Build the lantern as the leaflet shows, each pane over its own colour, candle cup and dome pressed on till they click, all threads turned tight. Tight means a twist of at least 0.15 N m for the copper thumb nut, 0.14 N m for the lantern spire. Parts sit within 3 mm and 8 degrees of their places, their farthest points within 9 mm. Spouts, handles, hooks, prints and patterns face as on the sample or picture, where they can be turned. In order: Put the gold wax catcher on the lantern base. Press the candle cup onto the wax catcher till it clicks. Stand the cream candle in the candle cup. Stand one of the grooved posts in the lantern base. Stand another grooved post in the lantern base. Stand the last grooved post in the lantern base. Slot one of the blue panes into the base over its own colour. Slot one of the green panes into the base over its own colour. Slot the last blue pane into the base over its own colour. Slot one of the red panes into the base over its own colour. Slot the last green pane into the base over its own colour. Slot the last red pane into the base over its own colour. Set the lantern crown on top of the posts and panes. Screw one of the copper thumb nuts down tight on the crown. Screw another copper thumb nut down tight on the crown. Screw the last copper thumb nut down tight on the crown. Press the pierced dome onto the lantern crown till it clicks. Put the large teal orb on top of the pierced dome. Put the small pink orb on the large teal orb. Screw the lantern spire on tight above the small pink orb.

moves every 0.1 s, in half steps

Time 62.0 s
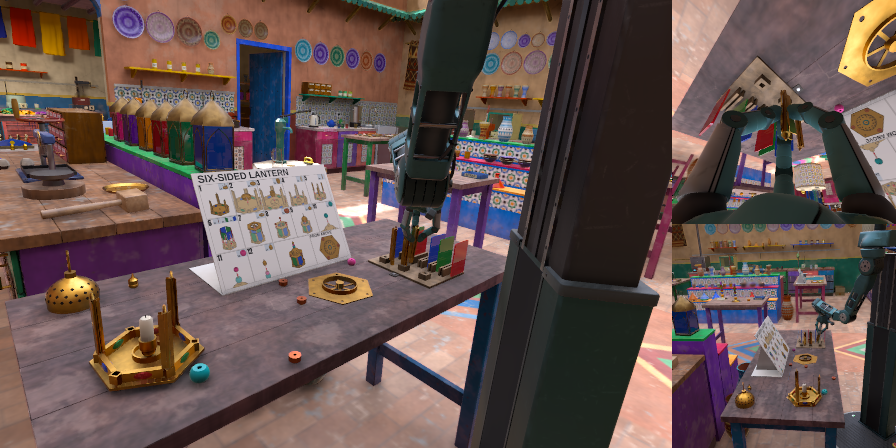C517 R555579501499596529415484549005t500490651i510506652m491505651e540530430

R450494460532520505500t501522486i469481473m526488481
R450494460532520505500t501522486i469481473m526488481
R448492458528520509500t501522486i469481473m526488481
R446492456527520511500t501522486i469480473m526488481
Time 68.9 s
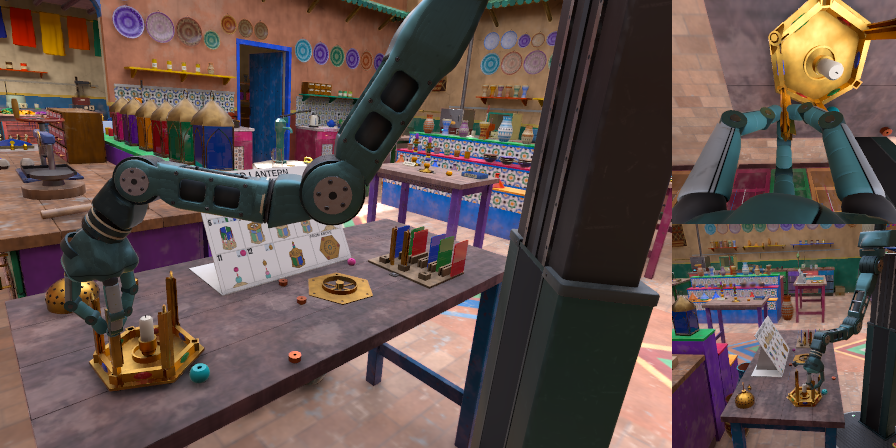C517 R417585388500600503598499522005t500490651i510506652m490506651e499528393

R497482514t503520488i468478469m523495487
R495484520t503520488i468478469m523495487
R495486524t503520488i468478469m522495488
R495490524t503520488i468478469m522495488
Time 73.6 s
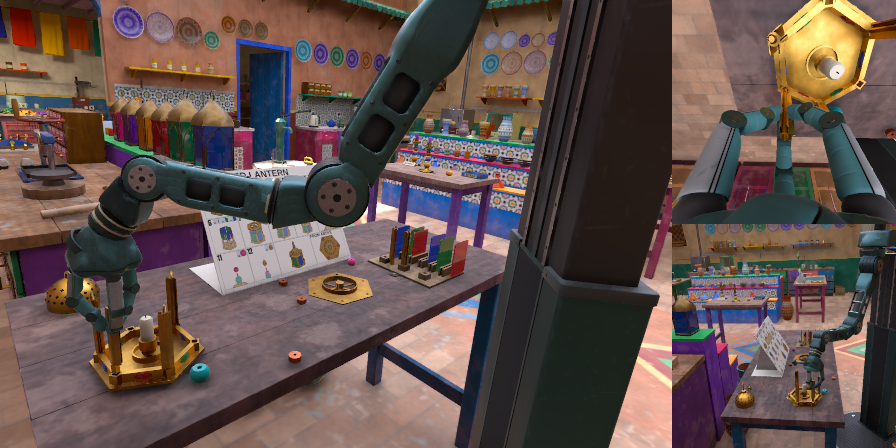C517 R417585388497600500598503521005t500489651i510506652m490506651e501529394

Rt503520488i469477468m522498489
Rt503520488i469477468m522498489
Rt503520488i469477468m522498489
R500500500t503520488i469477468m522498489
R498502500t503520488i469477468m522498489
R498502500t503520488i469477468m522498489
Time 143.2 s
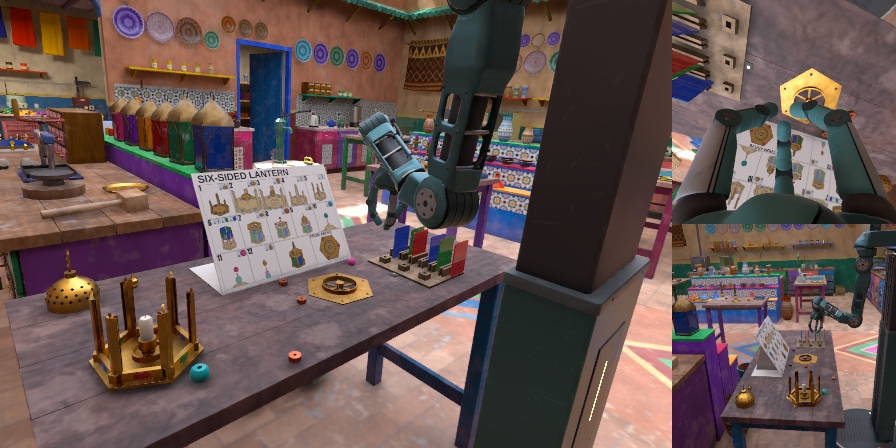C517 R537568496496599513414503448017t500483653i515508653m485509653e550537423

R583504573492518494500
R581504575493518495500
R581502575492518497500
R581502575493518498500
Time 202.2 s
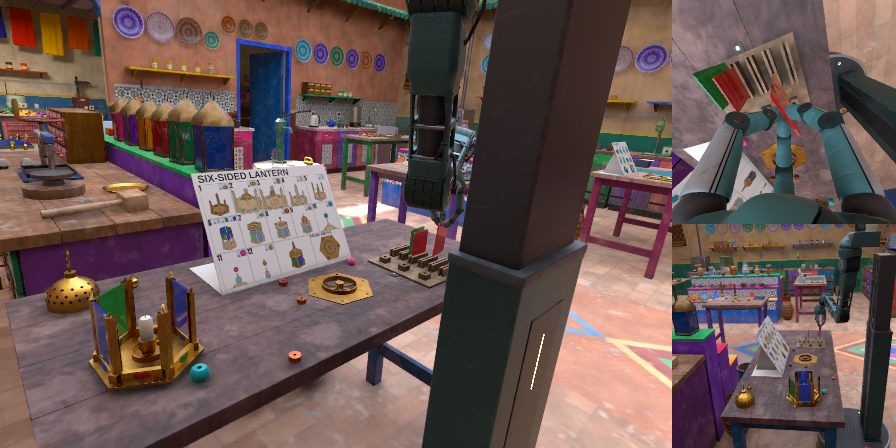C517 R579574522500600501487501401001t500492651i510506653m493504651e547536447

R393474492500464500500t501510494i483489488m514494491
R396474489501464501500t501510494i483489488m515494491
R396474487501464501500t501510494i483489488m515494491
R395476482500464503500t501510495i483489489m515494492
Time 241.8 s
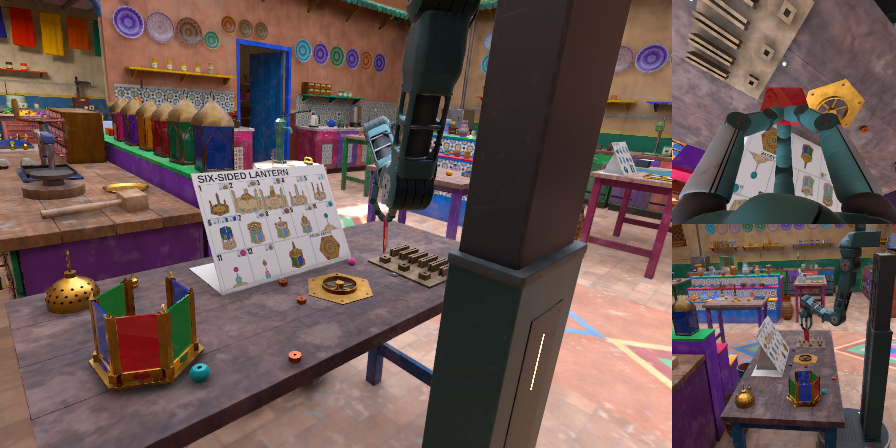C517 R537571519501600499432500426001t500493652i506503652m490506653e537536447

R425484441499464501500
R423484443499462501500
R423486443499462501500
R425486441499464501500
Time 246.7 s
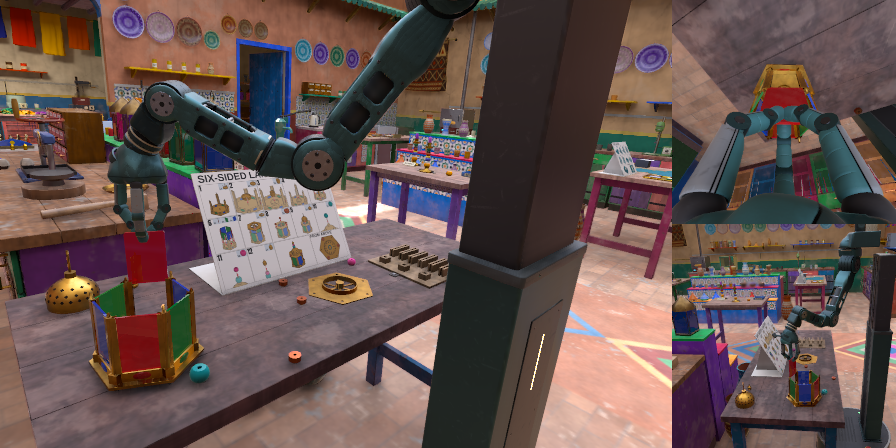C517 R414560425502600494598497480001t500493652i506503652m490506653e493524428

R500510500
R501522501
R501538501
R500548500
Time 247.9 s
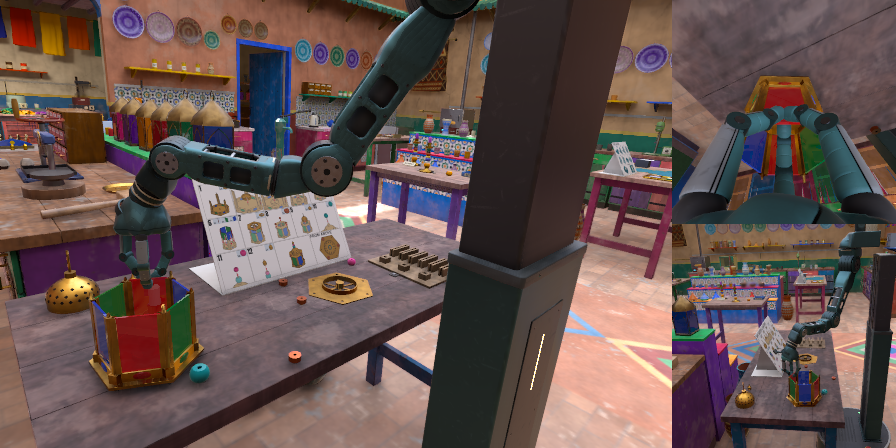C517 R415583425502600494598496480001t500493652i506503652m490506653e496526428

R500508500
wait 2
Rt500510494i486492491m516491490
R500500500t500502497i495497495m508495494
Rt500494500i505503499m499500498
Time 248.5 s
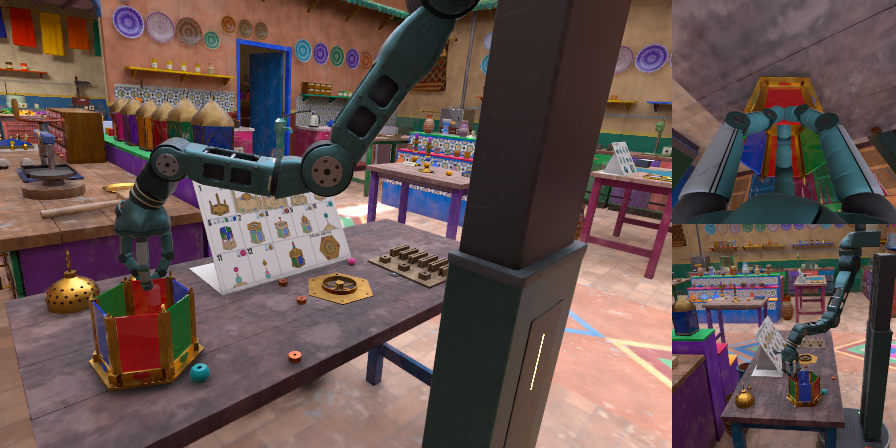C517 R415584425502600494598497480002t500492651i507504651m490506652e497526428

Rt500492501i508505501m496502500
Rt500491502i508505502m496502501
Ri507504502m496502501
R500496500t500498500i502501500m499501500
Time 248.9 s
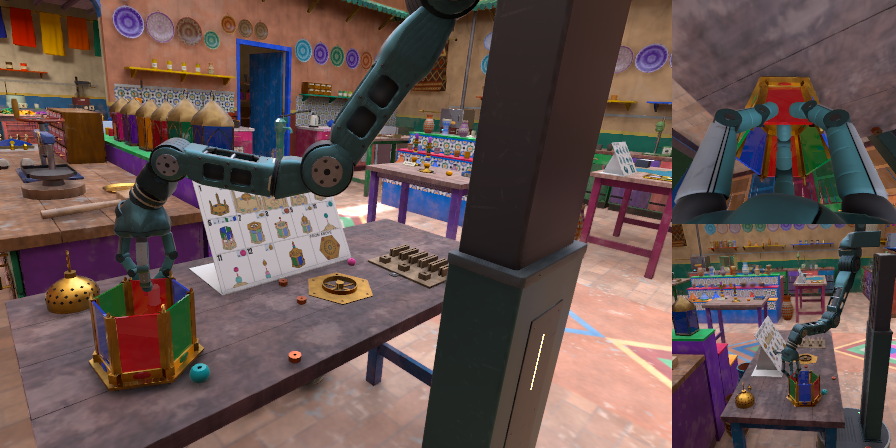C517 R415584425502600494598497480018t500483653i515509653m485508653e497526428

R500490500t500501500
R500478500
R500464500
R500462500
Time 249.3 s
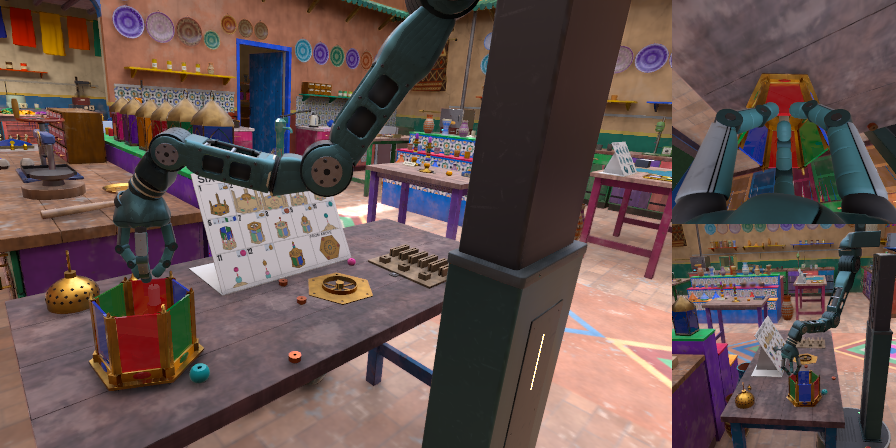C517 R415578425502600494598497480016t500484653i515508652m486508652e497526428

R500470500
R500484500
hold
hold
hold
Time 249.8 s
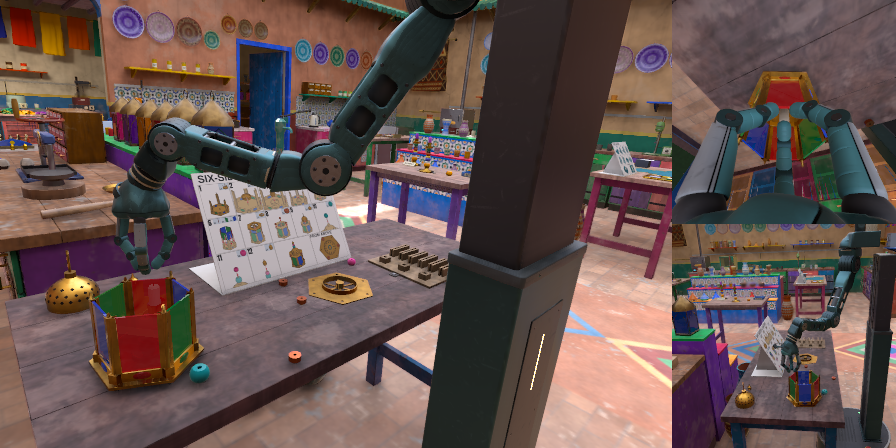C517 R415575425502600494598497480016t500484653i515508652m486508652e496526428

R508494506500506500500t500494500i505503500m495503500
R518486514500510500500t500489500i509505500m491505500
R534476526500520500500
R549468536501528499500
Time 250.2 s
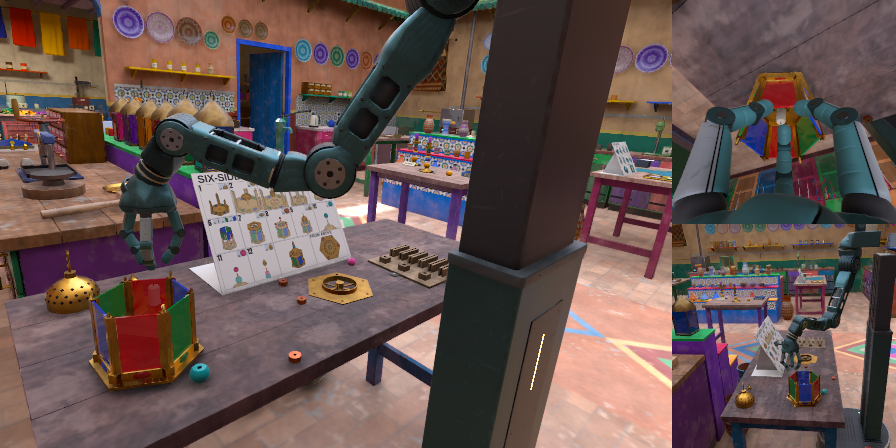C517 R418572428502600494596497472033t500475653i521512652m479512652e499527429

R562464544503532497500
R567462547503536497500
R570464550501538499500
R571466551500538497500
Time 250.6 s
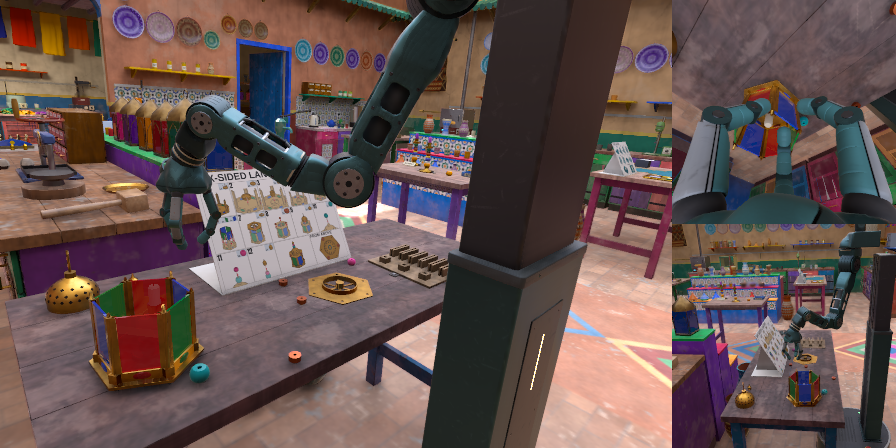C517 R432565438500600495586497448037t500473653i523513652m477513653e508531431

R573472553502538496500
R574478554503538497500
R574484554503536497500
R575490556502536496500
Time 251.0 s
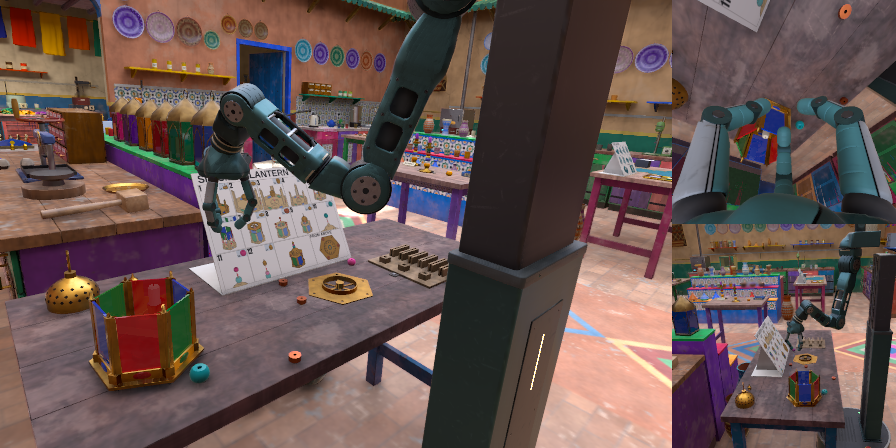C517 R447559449500600496568497427037t500473653i523513652m477513653e516534433

R575496556502538496500
R575502556503538497500
R574510554503536497500
R575516553501536499500
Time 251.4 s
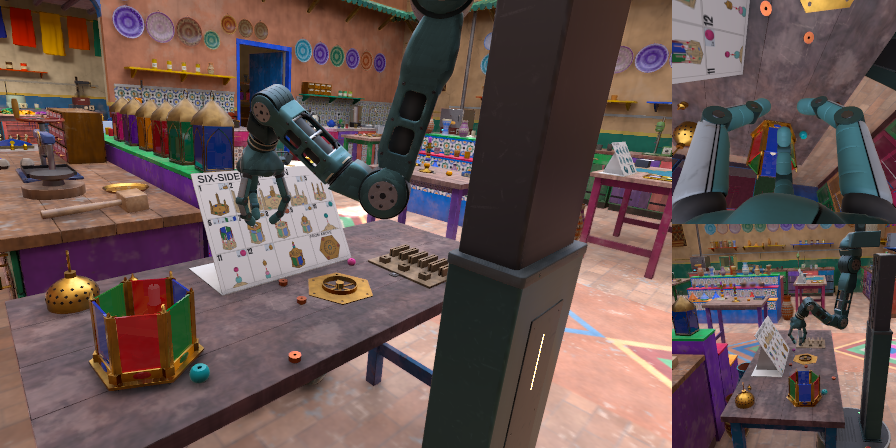C517 R461559459500600497549497413037t500473653i523513652m477513653e526536434

R575520553501538499500
R573524553503538497500
R570530553503536497500
R568536551503536500500
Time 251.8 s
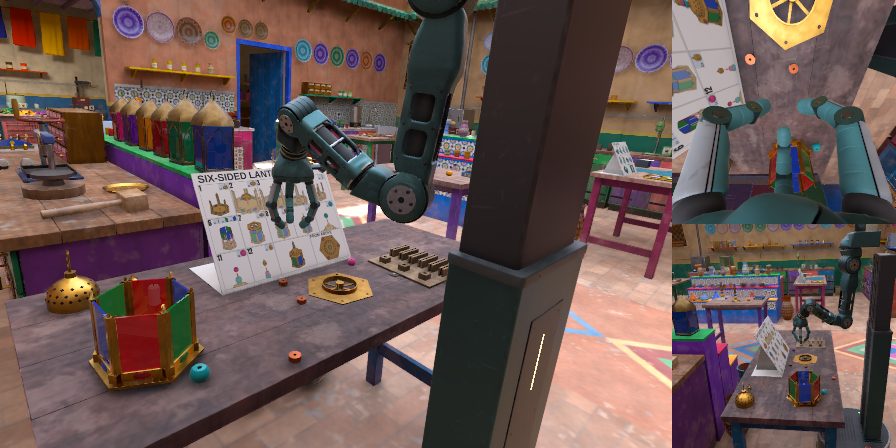C517 R479565472501600497520497402037t500473653i523513652m477513653e536537433

R567542550503538500500
R569544548503538497500
R566548546503536497500
R562550544503536500500
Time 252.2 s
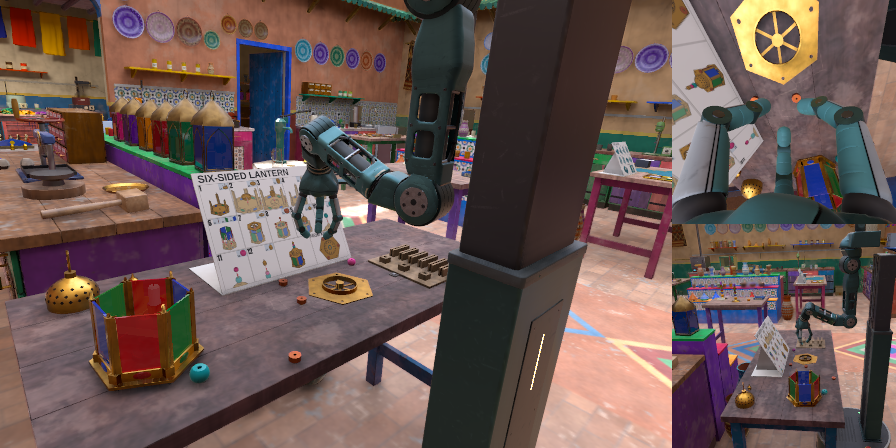C517 R494574483500600498492498400037t500473653i523513652m477513653e542537429

R560552545503538500500
R559554544501538499500
R548556535501534499500
R534556526503528500500
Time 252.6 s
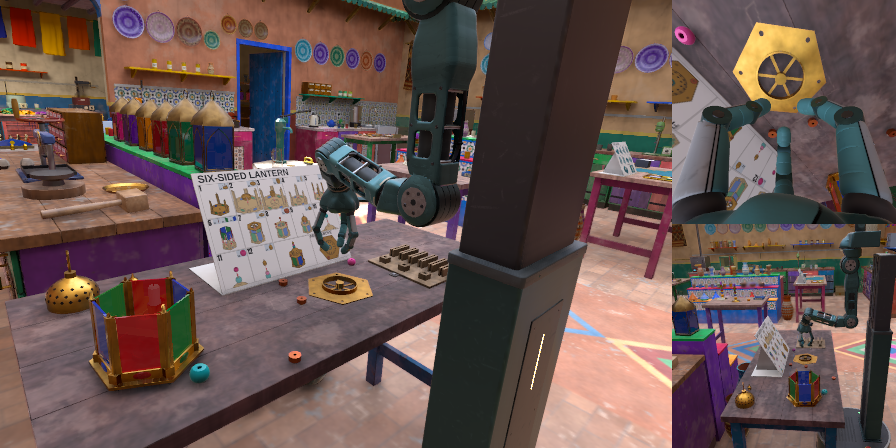C517 R506586491500600499466499406037t500473653i523513652m477513653e543537427

R518546514503518500500
R506532503501508499500
R499516499501502499500
hold
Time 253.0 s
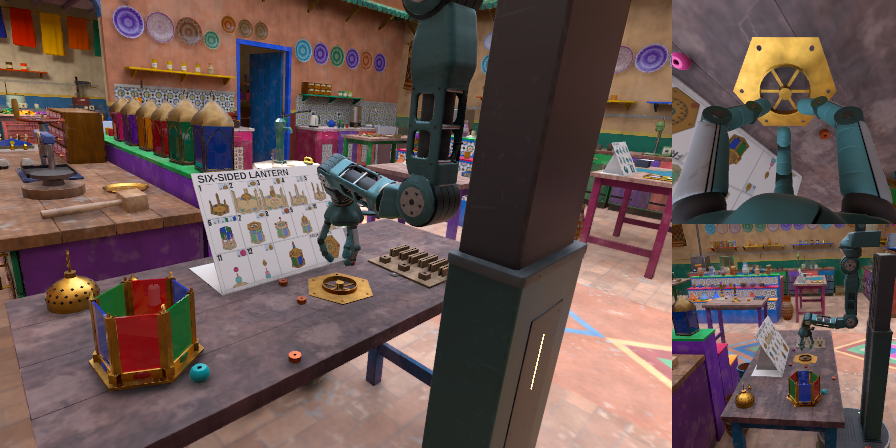C517 R508593493500600500458500409037t500473653i523513652m477513653e543537427

R500500500
hold
R500502500
R500512500
R500528500
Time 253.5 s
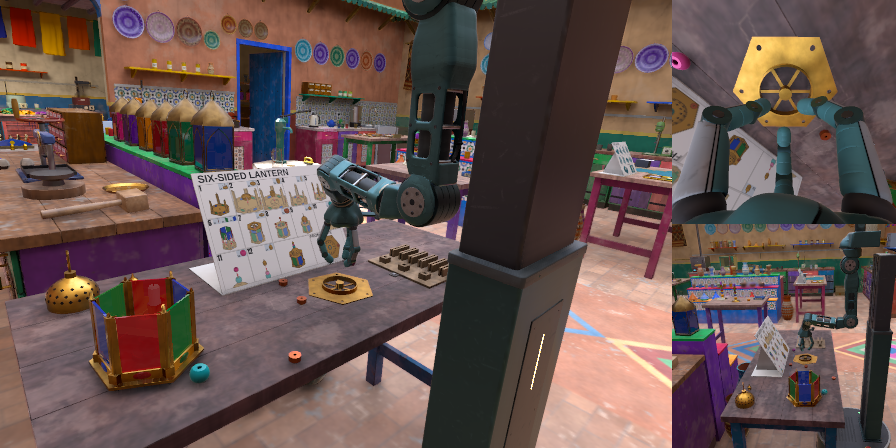C517 R508594493500600500458500409037t500473653i523513652m477513653e543537427

R503546500
R501558501
R501556501
R500548500
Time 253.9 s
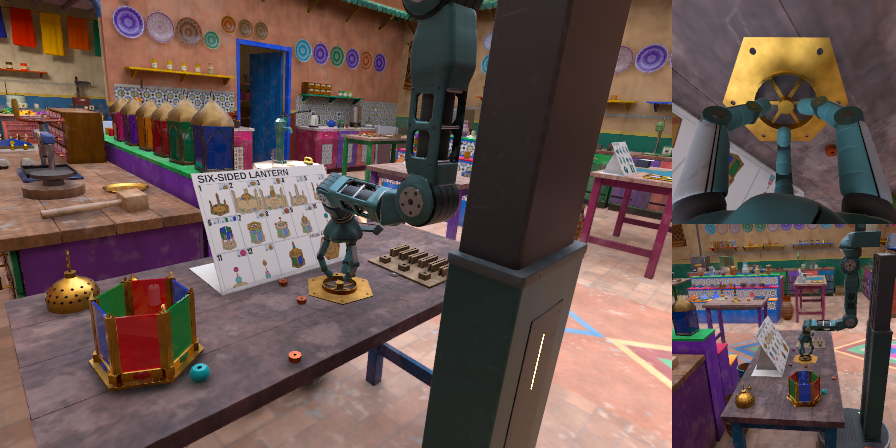C517 R508605493500600500458500409037t500473653i523513652m477513653e542537427

R501536499
R500522500
R500510500
hold
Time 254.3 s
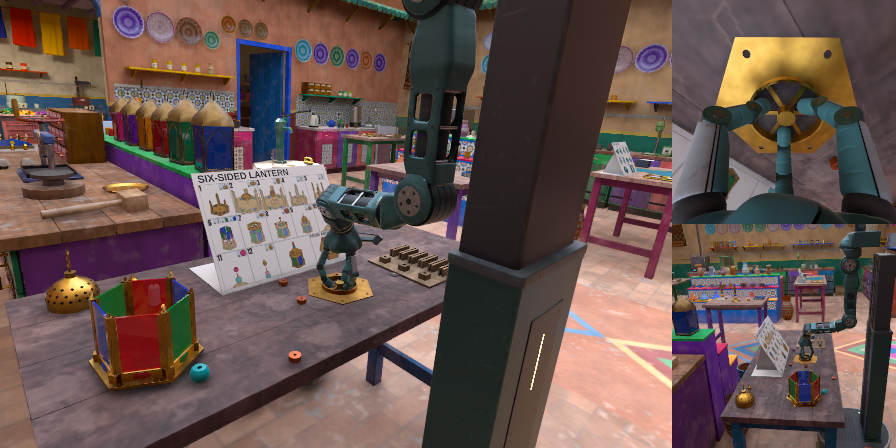C517 R508611493500600500458500409037t500473653i523513652m477513653e542537428

hold
hold
Rt500506500i496498500m504497500
hold
Rt500506500m504497500
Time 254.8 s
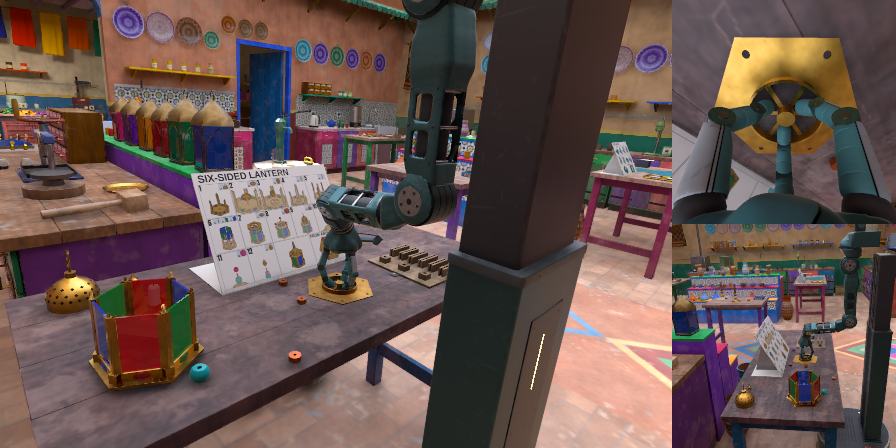C517 R508611493500600500458500409029t500478653i520512652m480512653e542537428

Rt500506500i496498500m505497500
Rt500505500i496498500
Rt500506500i496498500m505497500
Rt500506500i496498500m501500500
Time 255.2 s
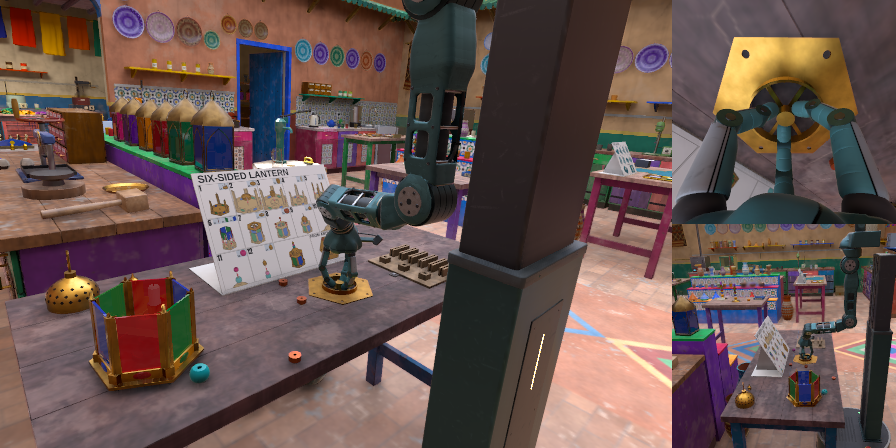C517 R508611493500600500458500409020t500484653i517510653m483510653e542537428

Rt500501500i496497500
Rt500506497i494496497m508495496
Rt500516491i481489489m521488488
Rt500526485i470483478m531482478
Rt500528482i468481475m534481474
hold
Rm532481475
hold
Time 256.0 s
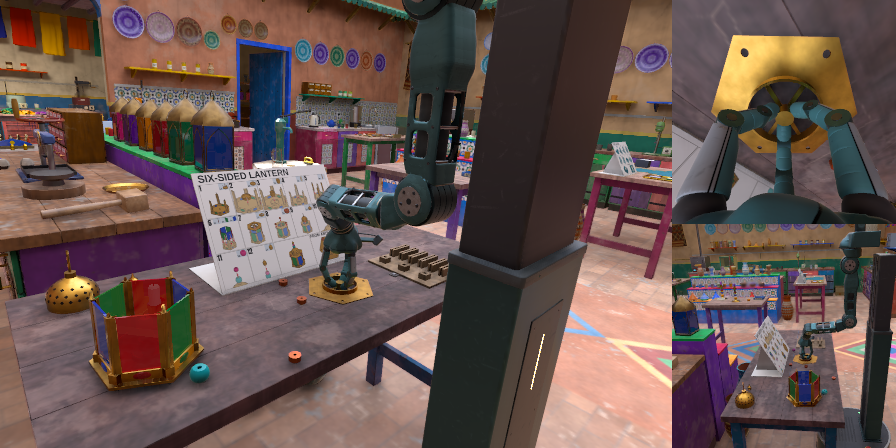C517 R508611493500600500458500409016t500485653i515509652m486508652e542537428

hold
R500488500
R496472498501498499500
R479452489501494499500
R461438476500488500500
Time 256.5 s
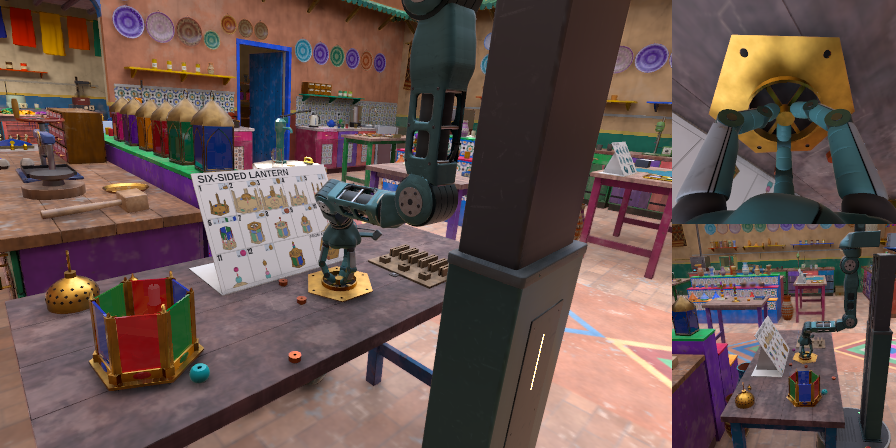C517 R507606492500600500460500408016t500486652i515509652m486508652e543537427

R445426463500484500500
R433424456500484500500
R424428453500484500500
R422434450499484501500
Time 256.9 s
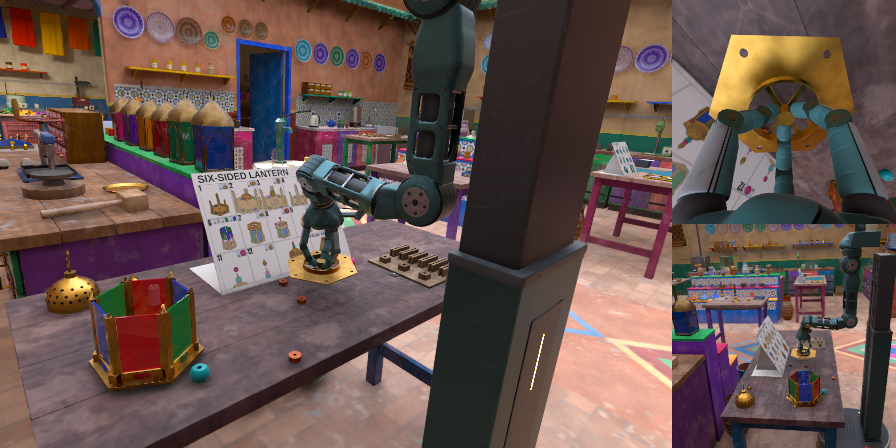C517 R493592484501600500470500404016t500486652i515509652m486508652e542537429

R419436450499484501500
R419440447499484501500
R418446445499482501500
R416450441499482501500
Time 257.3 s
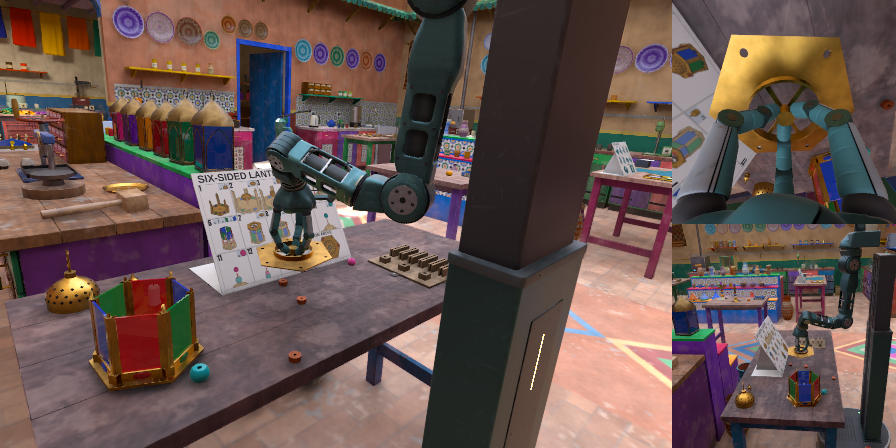C517 R476580472500600500482500402016t500486652i515509652m486508652e534537433

R417454438500484500500t500527483i469481475m531481475
R417458435500484500500i469481475m531481476
R417464432499484501500i469481475m531481476
R418468428499484501500i469481474m531481475
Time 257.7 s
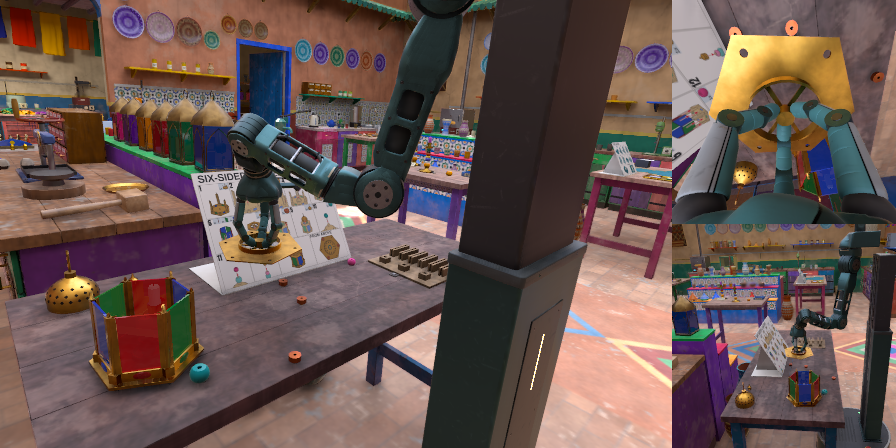C517 R459572459500600500495500400016t500486652i515509652m486508652e520535433

R423472424499484501500i469480474m531481475
R426474422499482501500i469480474m531481475
R429478419499482501500i469480474m531481475
R430480417499484501500i469480474m531481475
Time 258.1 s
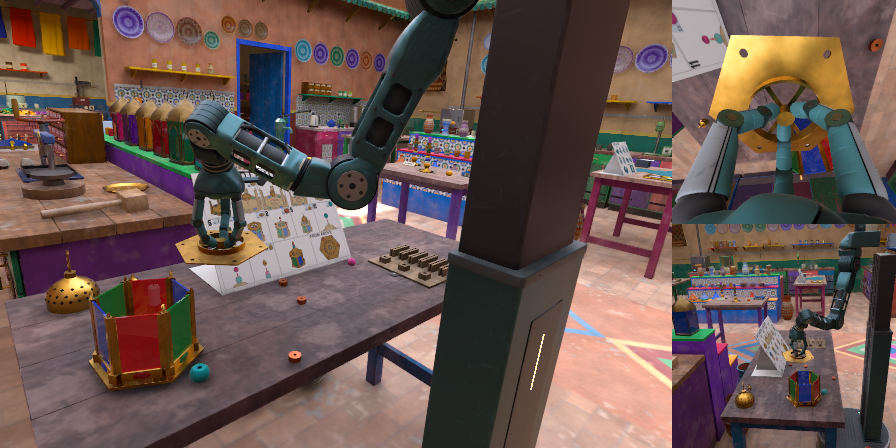C517 R443568442500600500507500400016t500486652i515509652m486508652e506531429

R435484413500484500500i469480474m531481475
R438484411500484500500i469480474m531481475
R441486408499484501500i469480474m531481475
R443490408499484501500i469480474m531481475
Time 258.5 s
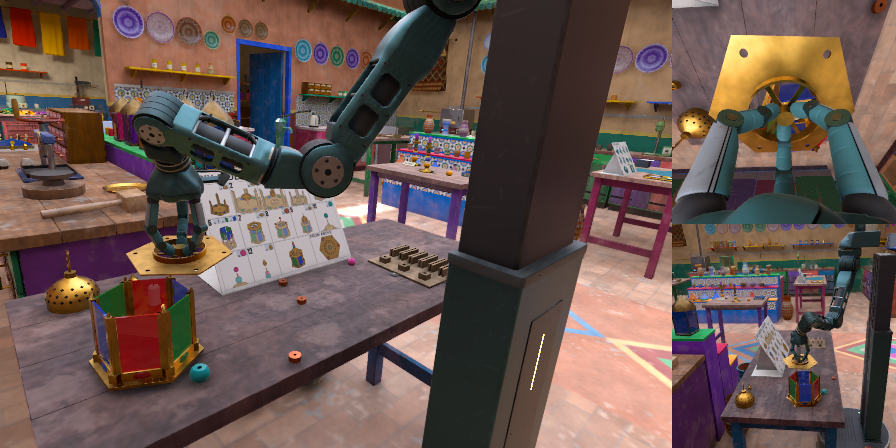C517 R429566423501600500519500402016t500486652i515509652m486508652e494524420

R452496414499484501500i469480474m531481475
R461502427499486501500i469480474m531481475
R477512456499490501500i469480474m530481475
R492518485499494501500i469480474m530480475
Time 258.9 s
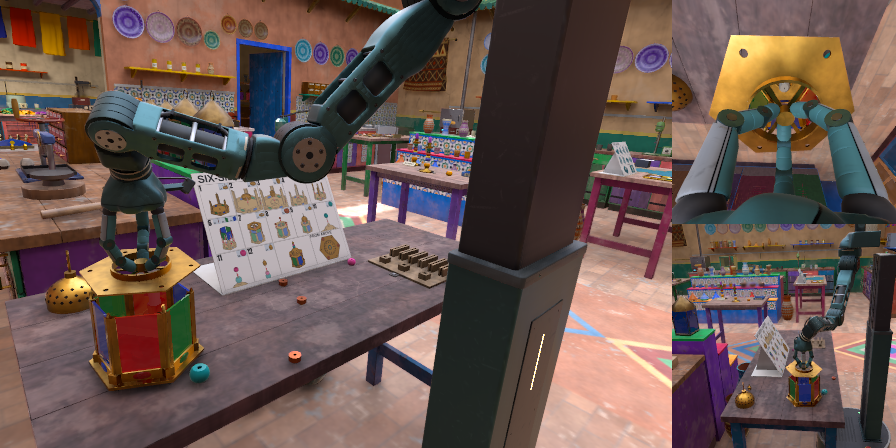C517 R420567408501600499529499404016t500486652i515509652m486508652e487517413

R503512503i470480474m530480475
R503502506i470480474m530480475
Ri469480474m530480475
Ri469480474m530480475
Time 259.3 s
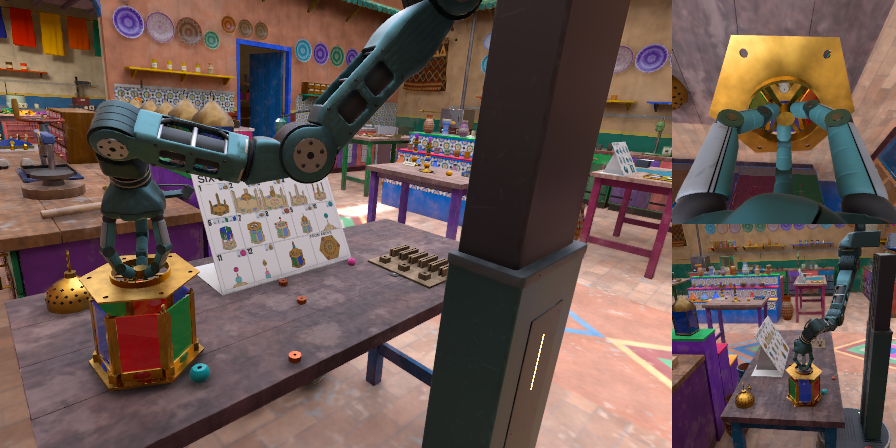C517 R420570408500600499529499404016t500486652i515509652m486508652e487518413

Ri470479474m530480475
R501502501497498500500i470479474m530480475
R503508503492498500500i470479474m530480475
R503512503490498498500i470479474m530480475
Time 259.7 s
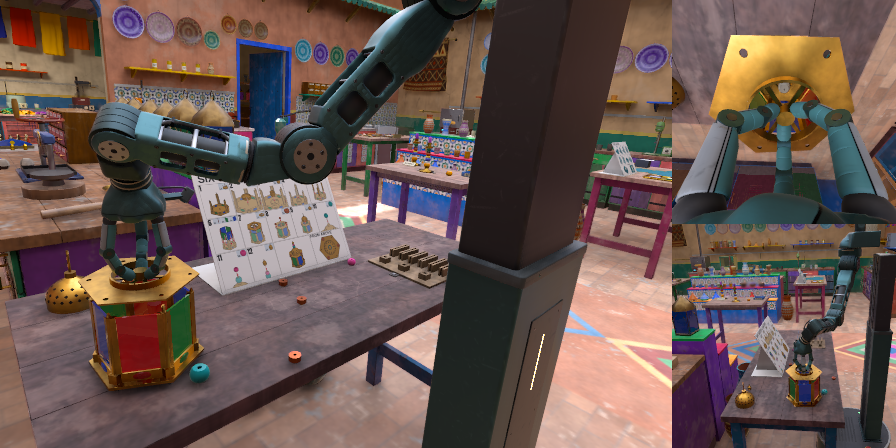C517 R420571408501600496530496405016t500486652i515509652m486508652e488518414

R501512501490498498500i470479474m530480476
R500512500i470479474m530480476
R501510501i470479474m530480476
R501508499i470479474m530480476
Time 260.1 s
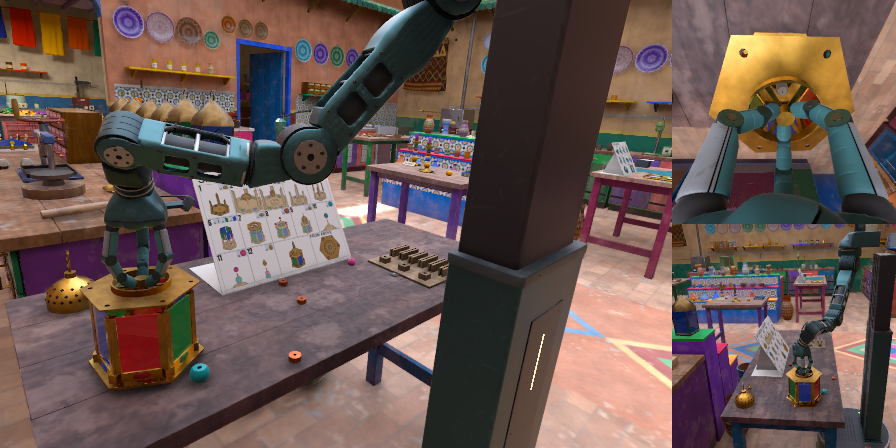C517 R420575408502600492531492405016t500486652i515509652m486508652e488519415

R503506500i470479474m530480476
R503506500i470479474m530480476
R501508501i470479474m530480476
R500508500i470479474m530480476
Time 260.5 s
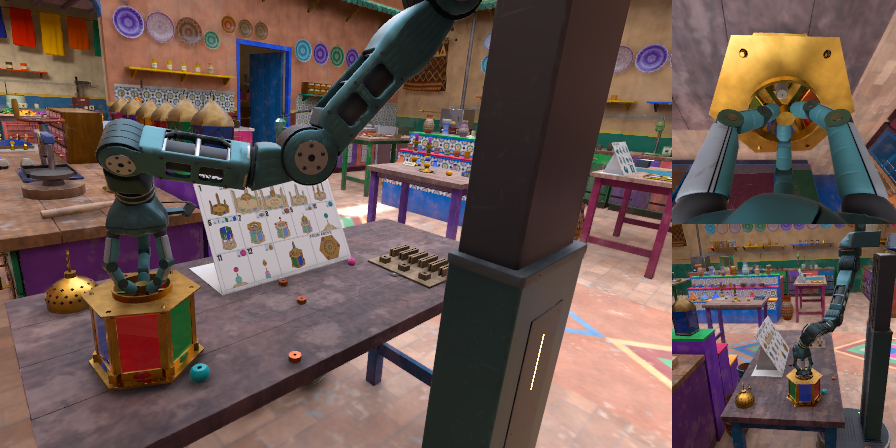C517 R420577408502600492531492405016t500486652i515509652m486508652e488519415

R500504500i470479474m530480476
Ri470479474m530480476
Ri470479474m530480476
Ri470478474m530480476
Ri470478474m530480476
R501502501t500521489i476483482m524484484
Rt500507497i491494495m509494496
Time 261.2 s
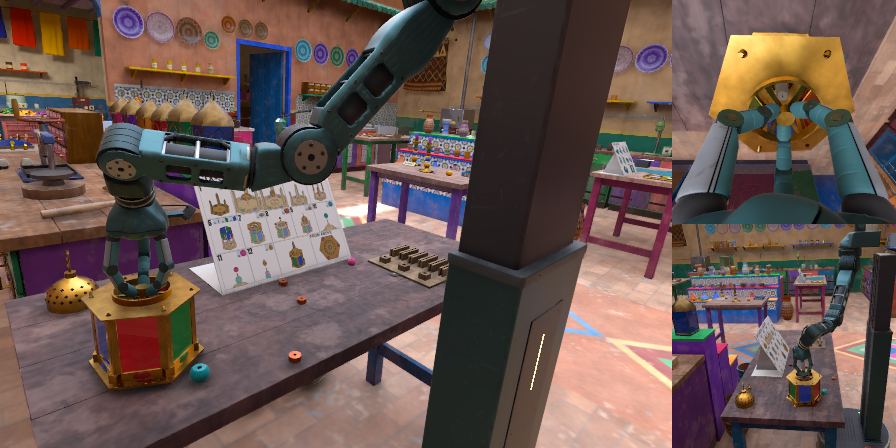C517 R420578408501600492531492405016t500485652i515509652m486508652e488519415

R501500501t500499500i501500500m499500500
Rt500499500
Rt500498500i501501500m499501500
Rt500498499i501501499m499501499
